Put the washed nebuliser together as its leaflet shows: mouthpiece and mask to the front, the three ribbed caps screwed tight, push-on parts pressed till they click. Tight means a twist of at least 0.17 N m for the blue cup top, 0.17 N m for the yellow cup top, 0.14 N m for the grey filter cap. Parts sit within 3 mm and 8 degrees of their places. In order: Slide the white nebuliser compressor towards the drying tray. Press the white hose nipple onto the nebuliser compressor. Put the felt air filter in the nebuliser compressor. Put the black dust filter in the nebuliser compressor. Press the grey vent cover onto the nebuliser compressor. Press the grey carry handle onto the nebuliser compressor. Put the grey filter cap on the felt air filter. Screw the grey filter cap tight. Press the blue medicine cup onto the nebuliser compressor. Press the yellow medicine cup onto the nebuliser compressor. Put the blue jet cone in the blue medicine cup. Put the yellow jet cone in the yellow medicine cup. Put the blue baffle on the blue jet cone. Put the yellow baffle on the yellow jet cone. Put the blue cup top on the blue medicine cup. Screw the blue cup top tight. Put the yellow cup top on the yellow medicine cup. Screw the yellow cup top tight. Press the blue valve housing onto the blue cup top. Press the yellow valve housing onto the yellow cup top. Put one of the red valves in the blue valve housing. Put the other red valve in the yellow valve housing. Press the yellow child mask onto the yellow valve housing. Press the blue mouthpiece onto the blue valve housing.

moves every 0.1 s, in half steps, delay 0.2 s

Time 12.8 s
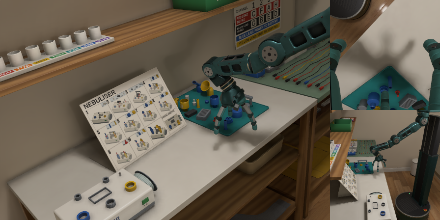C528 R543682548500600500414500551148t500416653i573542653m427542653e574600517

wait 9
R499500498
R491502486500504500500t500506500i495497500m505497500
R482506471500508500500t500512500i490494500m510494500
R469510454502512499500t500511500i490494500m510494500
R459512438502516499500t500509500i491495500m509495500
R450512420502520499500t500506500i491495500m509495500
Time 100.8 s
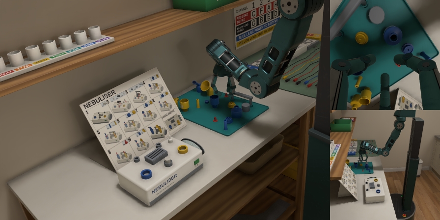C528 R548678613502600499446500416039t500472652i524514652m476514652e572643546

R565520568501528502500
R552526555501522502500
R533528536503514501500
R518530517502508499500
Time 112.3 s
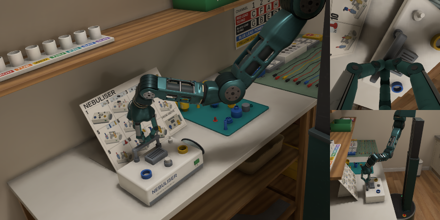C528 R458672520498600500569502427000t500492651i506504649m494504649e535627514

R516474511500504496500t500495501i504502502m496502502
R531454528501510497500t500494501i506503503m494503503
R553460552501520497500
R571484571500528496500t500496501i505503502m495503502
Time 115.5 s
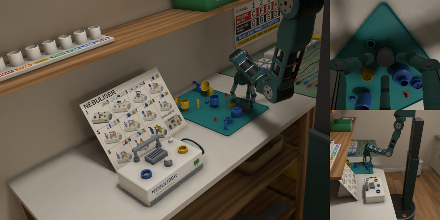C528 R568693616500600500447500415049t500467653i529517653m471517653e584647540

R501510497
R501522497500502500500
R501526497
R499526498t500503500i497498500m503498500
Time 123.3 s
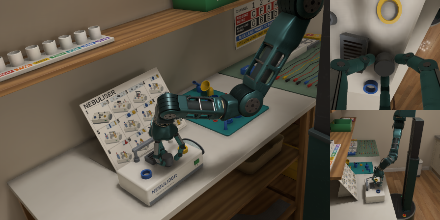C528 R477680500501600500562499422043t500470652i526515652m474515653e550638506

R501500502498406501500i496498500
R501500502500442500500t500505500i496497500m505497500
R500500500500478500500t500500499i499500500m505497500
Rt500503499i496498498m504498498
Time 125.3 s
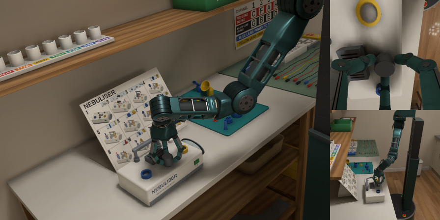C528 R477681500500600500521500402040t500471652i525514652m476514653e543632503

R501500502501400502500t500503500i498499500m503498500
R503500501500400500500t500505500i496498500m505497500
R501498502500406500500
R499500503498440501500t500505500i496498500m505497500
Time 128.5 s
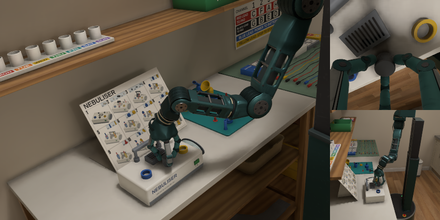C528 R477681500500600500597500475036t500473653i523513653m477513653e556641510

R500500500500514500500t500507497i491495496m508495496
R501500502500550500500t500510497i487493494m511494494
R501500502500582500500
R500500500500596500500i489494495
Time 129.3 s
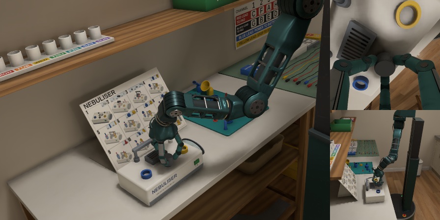C528 R477681500500600499566500425032t500475652i522512652m480512652e550638506

R501500502502588499500t500499500i501500500m499500500
R501500502500552500500t500498500i501501500m499501500
R501500502500506500500t500498500i502501500m499501500
R502500499499452498500t500497500i502501500m498501500
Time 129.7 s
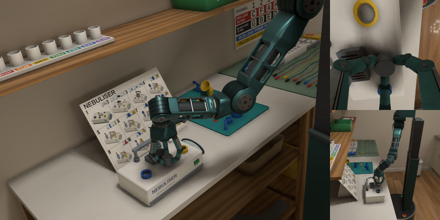C528 R477681500500600500501500400035t500474652i523513652m479512653e540630503

R502500499499416498500i503502500m497502500
R500500500500402500500t500498500i502501500
R500498500499400503500m497502500
R501498502499400503500t500499500
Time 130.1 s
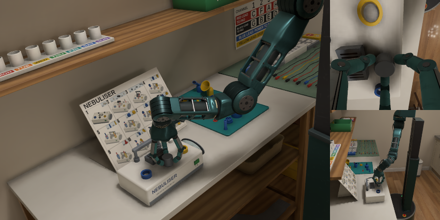C528 R477681500501600500525500403040t500471652i525514652m476514653e544633503

R501500502500400500500t500504500i497498500m504498500
R501500502500400500500t500505500i496498500
R501500502500412500500i496498500m505497500
R500500500501448502500t500505500i496498500m505497500
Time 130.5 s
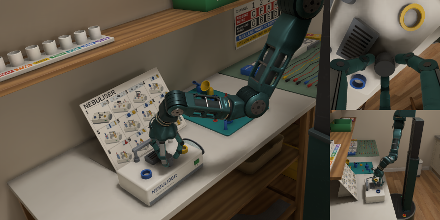C528 R477681500500600500583500445042t500471652i526515652m474515653e553640508

R500500500t500500499i496497500m501500500
Rt500503499i496497498m505497498
R500502500500512500500t500508497i490494495m511494495
R500502500499548498500t500511496i488493494m514492493
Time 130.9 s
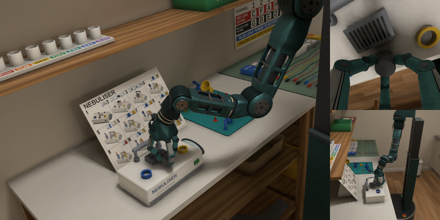C528 R477681501500600500598500483035t500474653i522513653m478513653e557642511

R500500500499582498500t500509497i490494496m512493495
R500500500500598500500
R500500500501602502500i489494495m512493494
R500500500500602500500t500510496i487493494m514492493
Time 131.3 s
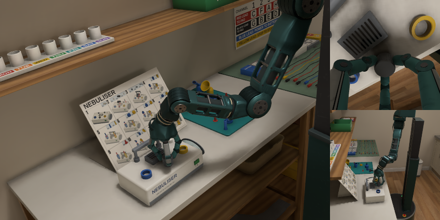C528 R477681501501600500588499453033t500475652i521512652m479512652e554640509

R500500500500600500500t500507497i491495496m510494496
R500500500500600500500t500502499i498499499m502499499
R500500500502588499500t500499500i501500500m499500500
R500500500502552499500t500499500i502501500m499501500
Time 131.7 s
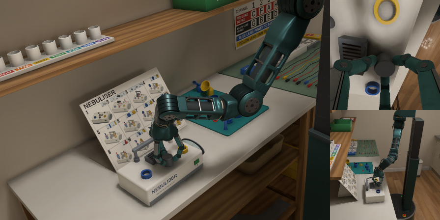C528 R477681501499600500525500403033t500475652i521512652m479512652e543632503

Rt500498500i502501500m499501500
Rt500497500i502501500m498501500
Rt500496500i503502500m497502500
Rt500498500
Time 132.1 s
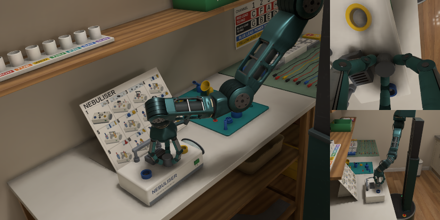C528 R477681501500600501493501400037t500473652i523513652m477513653e539629502

R500500500498484501500t500499500m498501500
R499500498497448499500
R500500500499416498500
R501498502500402500500
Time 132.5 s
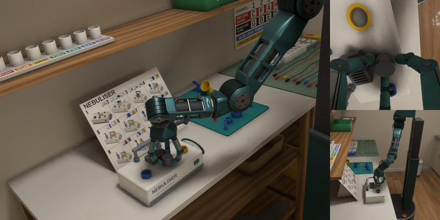C528 R477681500500600500502500400043t500470652i526515652m474515653e542631503

R503500501501400502500
R503500501501400502500
R501500502500400500500t500504500i497498500m505497499
R500500500500400500500t500505500i496498500
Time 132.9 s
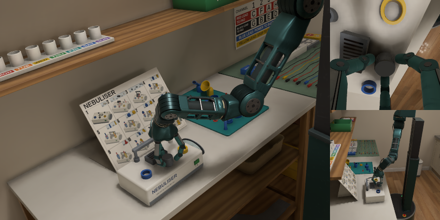C528 R477681500500600500559500419044t500470652i526515652m474515653e549637506

R498500501499416503500m505497500
R501500502499452503500t500499500i496498500m504498500
R501500502t500499500i501500500m504498500
Rt500504499i495497498m504497498
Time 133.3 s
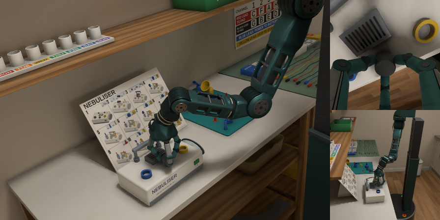C528 R477681500500600500598500480036t500474652i524514652m478513652e557642511

R500500500501516497500t500510497i490494496m510494495
R501500502501554497500t500510497i489494496
R501500502500586500500i490494496
R501500502500598500500t500508497
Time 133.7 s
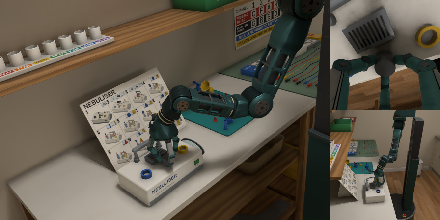C528 R477681500500600500597500474033t500475652i522513652m480512652e556641510

R501500502500600500500t500509496i489494495m511494494
R500500500500600500500t500510496i487493494m513493494
R500500500502600499500t500506498i492496497m508495497
R501500502502600499500t500501500i499499500m501499500
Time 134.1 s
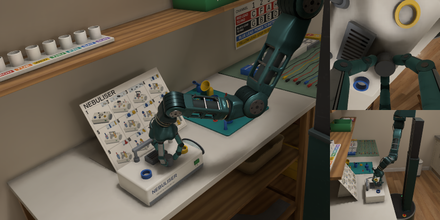C528 R477681500500600499564500423033t500475652i522513652m480512652e550638506

R503500501500584500500t500499500i501500500m499500500
R503500501500548500500t500498500i501501500m499501500
R500500500499500498500t500498500i502501500m498501500
R500500500499450498500t500497500i503502500m498501500
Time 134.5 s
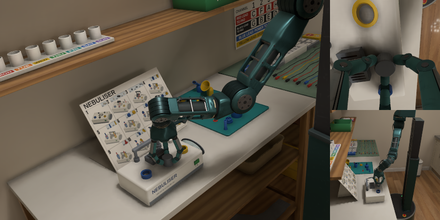C528 R477681501500600500496500400035t500474652i523513652m478513652e539629503

R500500500500414500500m498501500
R502500499500400500500t500498500m497502500
R502498499500400500500
R501498502499400503500t500499500
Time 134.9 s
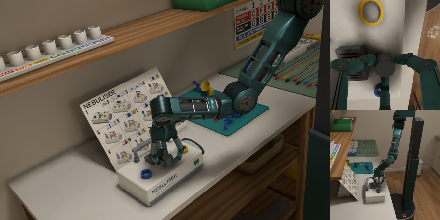C528 R477681500501600500536500407041t500471652i526515652m476514652e547635504

R501500502499400503500t500505500i497498500m504498500
R501502502500400500500i496498500
R499500503500416500500t500505500
R498500501500452500500t500499500i496498500m504497500
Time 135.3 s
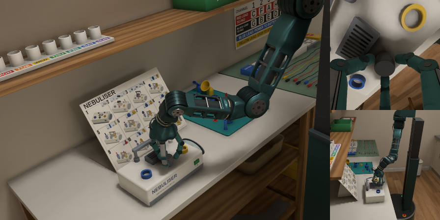C528 R477681500500600500585500447042t500471652i526515652m475515652e554640508

R500500500t500499500i496498500m501500500
Rt500505499i496498499m505497498
R500500500500516500500t500510497i490494496m510494495
R500500500500554500500t500511496i489494494m512493494
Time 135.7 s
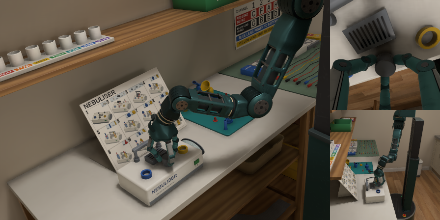C528 R477681500500600500599500483036t500473653i523513653m478513653e556641511

R502500499500586500500t500509497i490494495m511494495
R502500499500598500500t500509496i489494495m512493495
R502500499500600500500t500510496i488493495m513493494
R500500500500600500500t500512495i487493494m514492493
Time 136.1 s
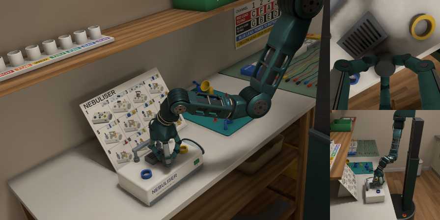C528 R477681501500600500582500443033t500475652i521512652m479512652e553639507

R500500500500600500500t500507498i492495497m509495497
R500500500500602500500t500501500i499499500m501499500
R500500500502586499500t500499500i501500500m499500500
R500500500502548499500t500498500i501501500m499501500
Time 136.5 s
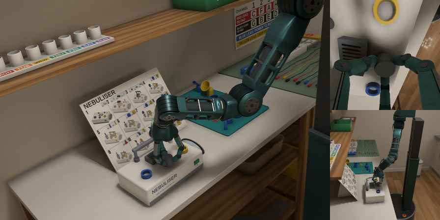C528 R477681501500600500523500403033t500475652i521512652m479512652e543632503

Rt500498500i502501500m498501500
Rt500498500i502501500m498501500
Rt500497500i503502500m497502500
Ri502501500
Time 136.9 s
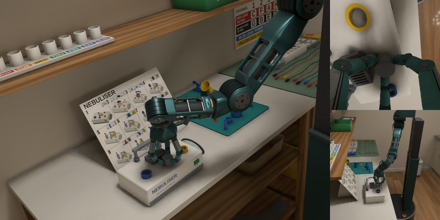C528 R477682501500600501493501400038t500473653i523513652m477514653e539629502

R500500500500478500500i502501500
R499500498500440500500
R502500499500410500500
R503498501500400500500
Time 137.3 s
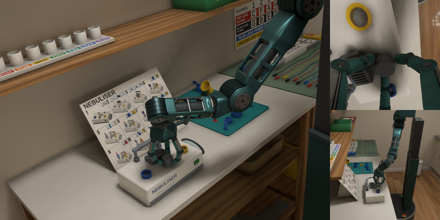C528 R477681501500600500504500400043t500470653i526515652m474515653e542631503

R501500502500400500500
R501500502500400500500
R501500502500400500500t500506500i496498500m505497500
R500500500498400501500
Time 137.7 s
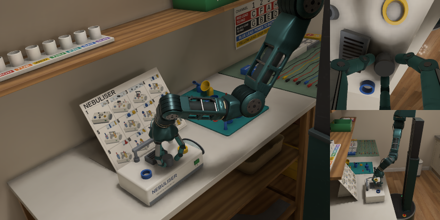C528 R477681500500600500569500428044t500470653i526515652m474515653e552639507

R498500501498422501500t500506500i496498500
R501500502501462502500t500500499i496498500m505497500
R503500501500490500500t500502499i498499499m502499499
Rt500507497i493496497m508496496
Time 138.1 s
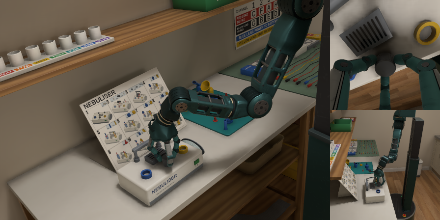C528 R477681500500600500598500478036t500475653i524514653m478513653e556641511

R500500500500522500500t500511496i489494495m511494494
R500500500500560500500
R501500502500590500500
R502500499500600500500t500509497m510494496
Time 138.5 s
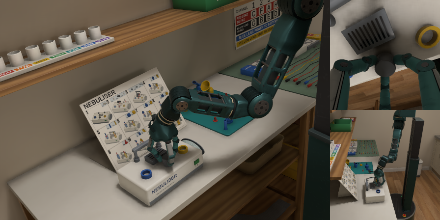C528 R477681500500600500597500477033t500475652i522513652m479512652e557641511

R502500499502600499500t500510496i489493495m512493495
R500500500500600500500t500512496i487492494m513492494
R502498499500600500500t500506498i493496497m507496497
R502498499500600500500t500499500i500500501m499500500
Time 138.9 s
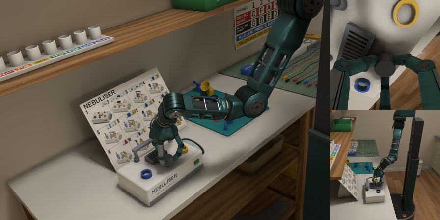C528 R477682501500600500554500416033t500476652i522513652m479512652e547636505

R500498500499580498500t500499500i501501500
R500498500499540498500t500498500i502501500m499501500
R502500499500488500500t500498500m498501500
R502500499500440500500t500497500i502501500m498501500
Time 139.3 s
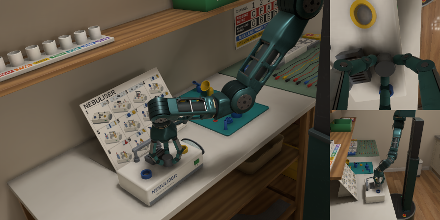C528 R477682501500600500498500400035t500474653i523513653m478513652e540630503

R502500499500410500500i502501500m497502500
R501498502500400500500t500498500
R501500502500400500500m498501500
R499500503500400500500
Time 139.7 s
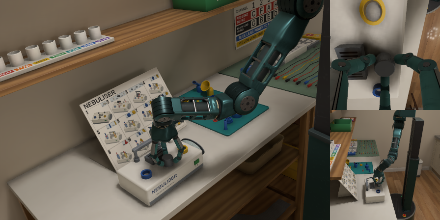C528 R477682500500600500539500408041t500471653i525515652m475514652e547635505

R500500500501400502500t500506500i496498500m504498500
R500500500499400503500
R501500502498422501500t500506500i496498500
R501500502500462500500t500501500i501500500m504498500
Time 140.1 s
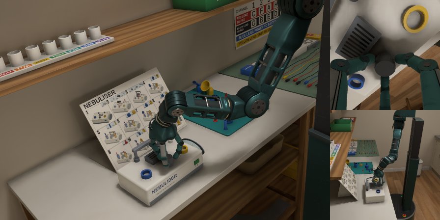C528 R477681500500600500591500457039t500473653i524514652m476514652e556641510

R500500500500490500500t500502499i499499499m501499499
Rt500507497i493496497m507496497
R501500502500522500500t500511496i488493495m511494495
R503500501500560500500
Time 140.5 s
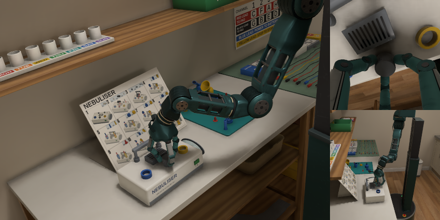C528 R477681500500600500598500482036t500474653i523514652m478513653e557642511

R502500499500588500500i490494496
R502500499500600500500t500510496m511493495
R502498499502602499500t500511495i488493495m513492494
R502498499502600499500t500512495i487492494m514492493
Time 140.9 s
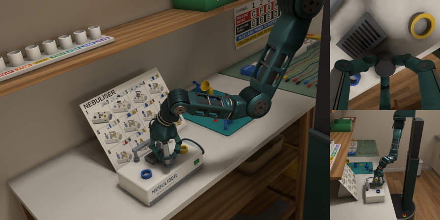C528 R477682501500600499580500441033t500476653i522512652m478512652e552639507

R502498499500600500500t500506498i493496498m507496497
R502498499500600500500t500500501i500500501m500500501
R500498500499578498500t500499500i501501500m499501500
R500498500501540497500t500498500i502501500m499501500
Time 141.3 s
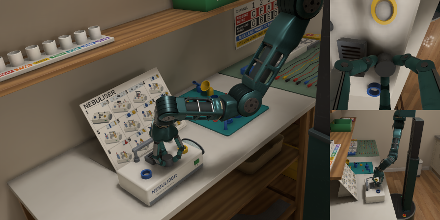C528 R477682501499600500520500402033t500475653i522513652m478512652e542632503

Rt500498499i502501499m498501499
Rt500497500i502501500m498501500
Rt500497500i502501500m497502500
Rt500497500
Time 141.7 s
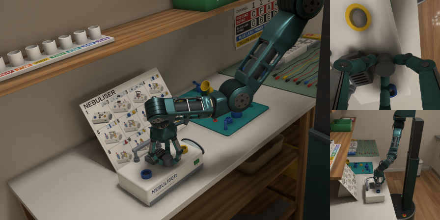C528 R477681501501600500493500400039t500472653i524514652m476514652e539629502

R500500500498472501500
R499500498498432501500i501501500
R502502499500406500500
R503500501501400502500
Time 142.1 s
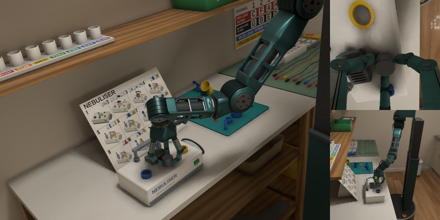C528 R477681500500600499516499401044t500469653i526515652m474515652e542632503

R503500501501400502500
R501500502500400500500t500502500i499500500m501500500
R499500503500400500500t500505500i496498500m504498500
R499500503500402500500t500505500
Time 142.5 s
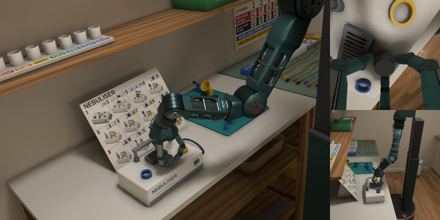C528 R477681500500600500578500437044t500470653i526515652m474515652e552639507

R501500502501430502500t500505500i496498500m504498500
R501498502499468503500t500506500i496498500m504498500
R502500499t500500499i500500501m504498500
Rt500504498i496498498m504498498
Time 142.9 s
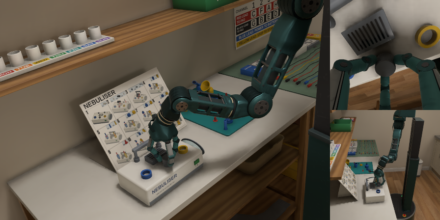C528 R477681501499600500598501482035t500474653i523513653m477513653e557642511

R502502499499530498500t500509496i490494495m509495495
R500500500499568498500t500514495i485491492m514492493
R500500500502594499500
R500498500502600499500t500513495i486492494
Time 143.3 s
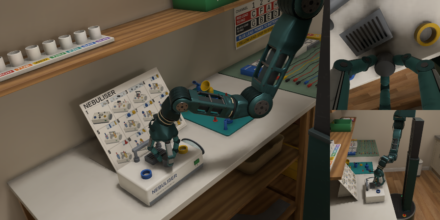C528 R477682501500600499592500461033t500475652i521512652m479512652e555641510

R502498499500602500500
R502500499500602500500
R502500499502602499500i485491493
R502498499500602500500
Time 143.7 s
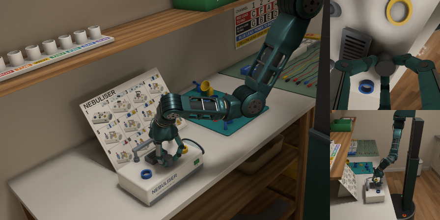C528 R477682501500600500543500410032t500476652i522512652m479512652e547635505

R502498499500574500500
R500498500502534499500
hold
hold
